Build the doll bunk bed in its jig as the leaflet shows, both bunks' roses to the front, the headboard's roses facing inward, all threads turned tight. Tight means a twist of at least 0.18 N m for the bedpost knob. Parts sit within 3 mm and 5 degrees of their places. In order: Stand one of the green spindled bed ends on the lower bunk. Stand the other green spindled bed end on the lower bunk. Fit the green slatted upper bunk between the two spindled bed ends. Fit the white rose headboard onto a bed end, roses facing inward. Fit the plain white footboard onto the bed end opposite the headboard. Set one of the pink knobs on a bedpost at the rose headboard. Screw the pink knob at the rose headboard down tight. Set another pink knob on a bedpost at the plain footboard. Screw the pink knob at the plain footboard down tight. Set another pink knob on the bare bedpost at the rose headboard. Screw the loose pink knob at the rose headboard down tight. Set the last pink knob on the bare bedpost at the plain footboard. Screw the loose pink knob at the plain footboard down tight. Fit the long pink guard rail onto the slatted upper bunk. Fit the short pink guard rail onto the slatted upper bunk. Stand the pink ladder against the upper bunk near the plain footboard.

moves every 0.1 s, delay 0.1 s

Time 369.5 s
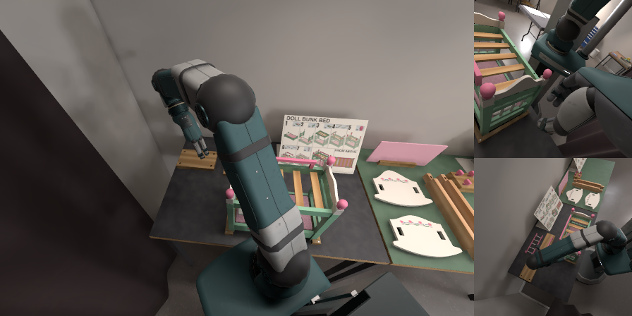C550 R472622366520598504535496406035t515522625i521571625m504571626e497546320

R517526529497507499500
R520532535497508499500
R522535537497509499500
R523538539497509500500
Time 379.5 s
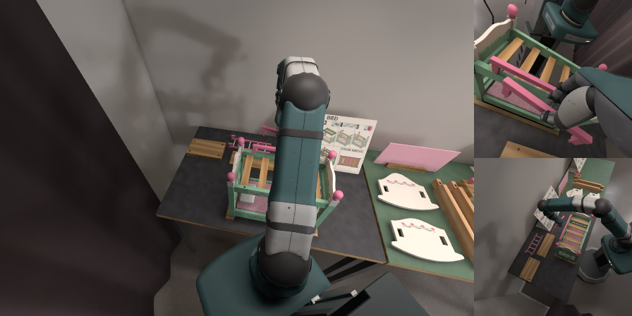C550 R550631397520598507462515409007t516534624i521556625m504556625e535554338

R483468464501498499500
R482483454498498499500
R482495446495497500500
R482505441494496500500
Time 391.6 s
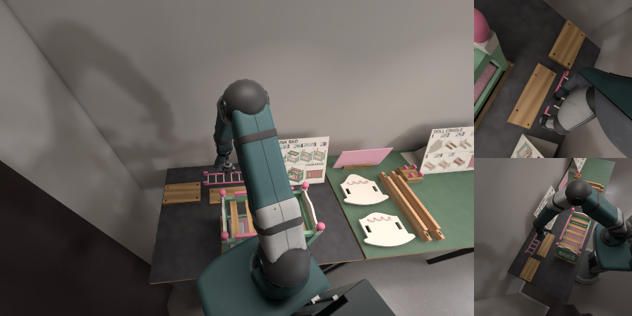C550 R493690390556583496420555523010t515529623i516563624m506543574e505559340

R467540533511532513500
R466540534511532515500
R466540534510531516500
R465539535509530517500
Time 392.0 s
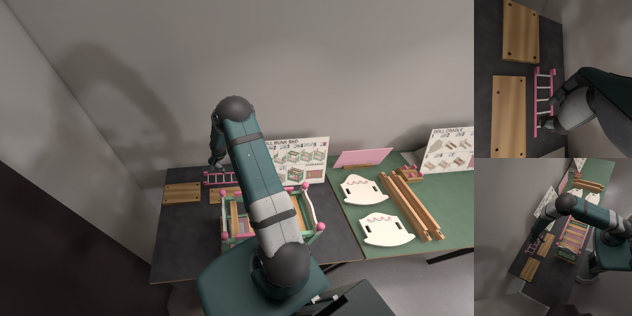C550 R479708404537592487433536565014t515526624i515567625m506544575e499575349

R465539536509530519500
R466539537508529521500
R467540537507528522500
R470541535506526521500
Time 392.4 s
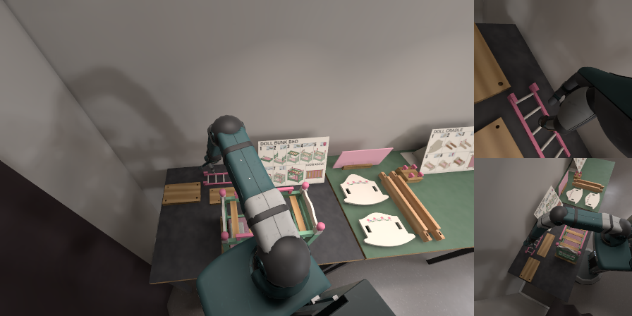C550 R464724419506599488461514591014t515526624i515567625m506544575e495595355

R473542532505522520500
R481537523504516515500
R490530513503509509500
R497519506502504505500
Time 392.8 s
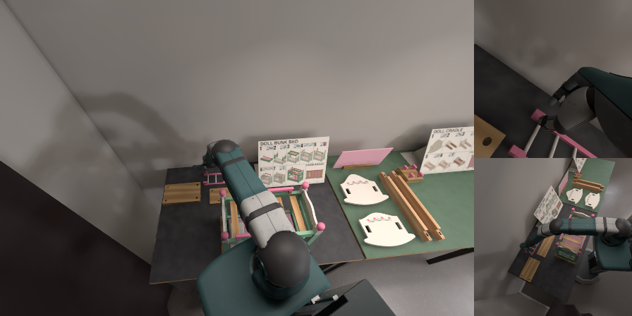C550 R452741432478597495489502599014t515526624i515567625m506544575e493621356

hold
hold
hold
hold
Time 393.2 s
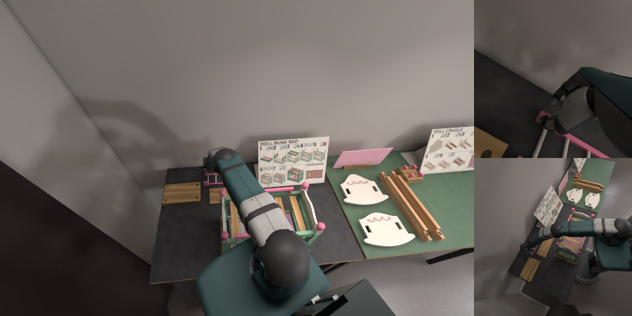C550 R451745434474596498493500600014t515526624i515567625m506544575e493628355

hold
R501500501500500500500
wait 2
R500509500
R500518499
R500522498
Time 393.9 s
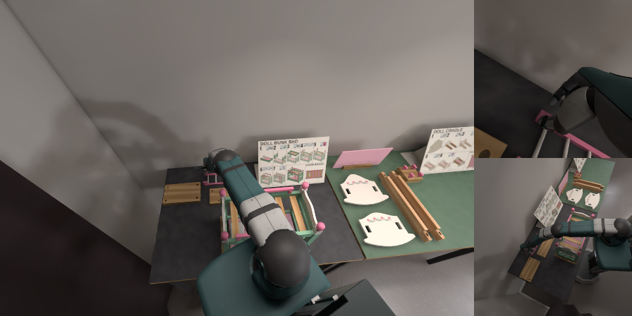C550 R451748434474596498493500600014t515526624i515567625m506544575e493629355

R500521499
R501517500
R501512500
R500506500
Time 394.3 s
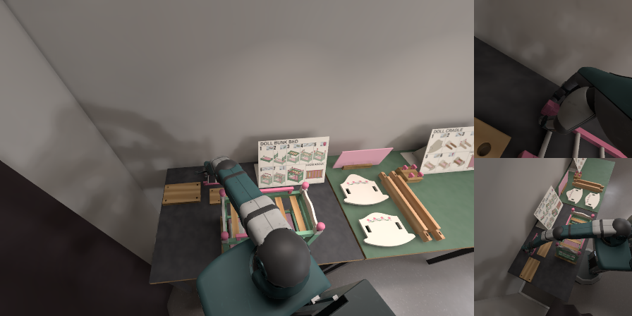C550 R451755434474596498493500600014t515526624i515567625m506543574e494640352

hold
hold
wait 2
Rt500506500i500495500
hold
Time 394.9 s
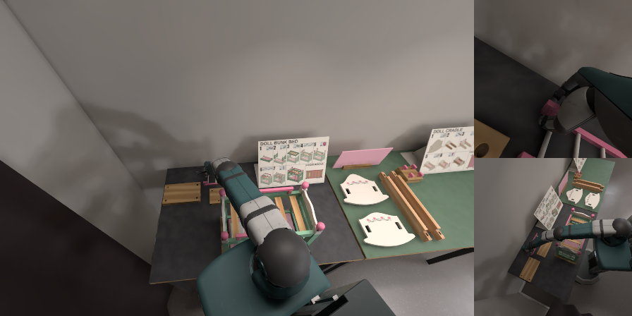C550 R451756434474596499493500600014t515526624i515567625m506543572e494641352

Rt500506500i500494500
Rt500505500i500494500
Rt500504500i501494500
Rt500499500i501494500
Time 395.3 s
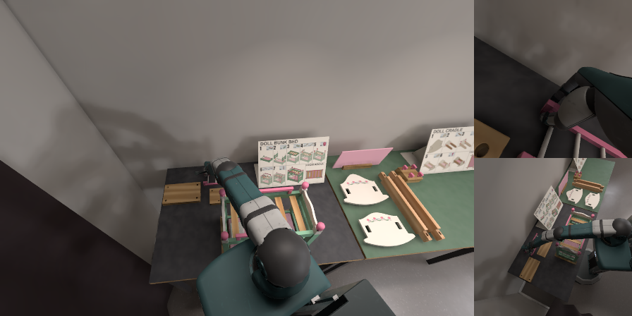C550 R451756434474596498493500600004t515533625i516559626m506543572e494641352

Rt500499500i501494500m500500502
Ri501494500
Rt501506499i501495498m500500501
Rt501511497i501490496m500500499
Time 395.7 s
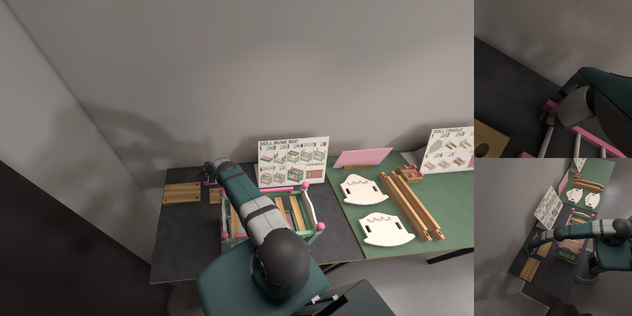C550 R451756434474596499493500600002t515532625i516555627m506543572e494641352

Rt501515495i502488494m500500497
Rt501515495m500500497
Rm500500497
Rt501513496m500500497
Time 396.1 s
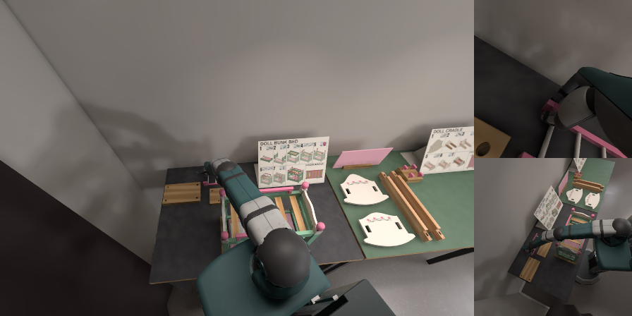C550 R451756434474596498493500600000t515535624i516554625m507543569e494641352

R500502500i502487495m500500497
hold
Rm500500497
R500498500
R501492500
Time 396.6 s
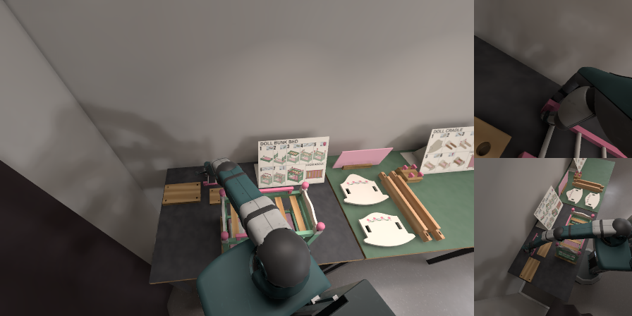C550 R451756434474596498493500600000t515535624i516555625m507544566e494641352

R501482501t501510497i502489496m500501498
R503471500t500506498i501493497
R506461501500500499500t501506499i501493498m500501500
R510454501500500498500
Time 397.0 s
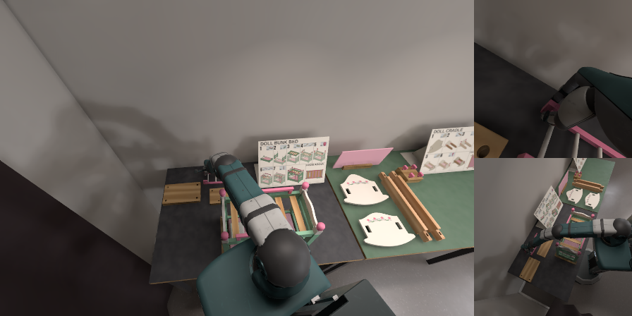C550 R452750434474596498493500600000t515535624i516555625m507545563e494632354

R515450501t501508498i501492497
R519449501500500497500t501510497i502491496
R523451502499499496500t501511496i502490496
R527453503499499496500t501512496i502489496m500500499
